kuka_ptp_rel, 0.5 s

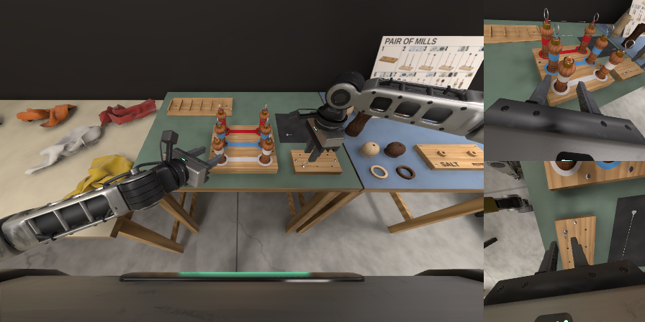R joints 78 51 -90 106 82 -84 -40, 419 -214 90, -4 0 -100, 99 10 -4, 26. L joints 21 53 -60 135 -4 -50 56, 402 94 112, 76 -44 -47, -50 -87 0, 50. Torso joints 478. Base. Head 0 55. Camera 112 0 490, 57 0 -82, 0 -100 0

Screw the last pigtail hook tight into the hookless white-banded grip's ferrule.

R: PTP_REL {A1 -1.52, A2 -1.80, A3 -4.08, A4 -2.47, A5 -2.47, A6 4.30, A7 -1.67}
L: PTP_REL {A1 2.22, A2 -4.51, A3 -0.83, A4 -5.89, A5 0.78, A6 1.67, A7 -1.22}
